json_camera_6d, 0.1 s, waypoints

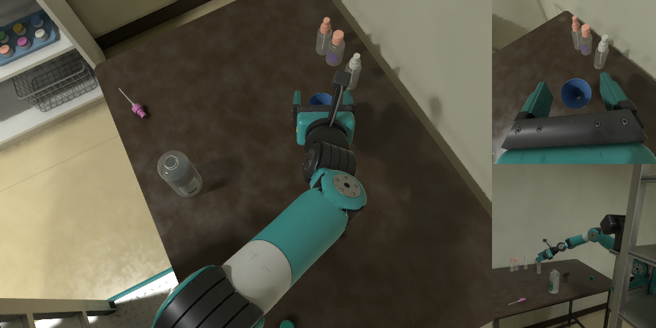R 145 -118 749, 8 -66 75, 99 1 -11, 81. Camera 807, -10 -33 -94
{"arm": {"position": [0.145, -0.118, 0.749], "rotation": [-0.066, -0.755, -0.652, 0.994, 0.006, -0.107], "gripper": 0.081}}

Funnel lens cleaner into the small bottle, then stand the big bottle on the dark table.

{"arm": {"position": [0.141, -0.114, 0.733], "rotation": [-0.066, -0.757, -0.651, 0.994, 0.005, -0.107], "gripper": 0.081}}
